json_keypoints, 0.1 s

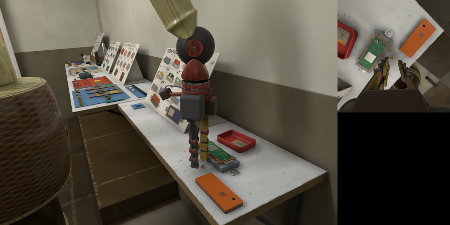R 428 -427 796, 1 0 -100, -88 -47 0, 28. Base. Camera 90 -770 1112, 55 75 -36, 79 -61 -6
{"arm": {"points": [427.6, -426.8, 915.8, 449.4, -415.3, 795.9, 406.9, -438.2, 795.7]}, "base": [0.0, 0.0, 0.000]}

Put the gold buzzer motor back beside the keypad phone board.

{"arm": {"points": [433.6, -428.5, 913.3, 450.8, -418.8, 793.4, 418.2, -438.9, 793.2]}}
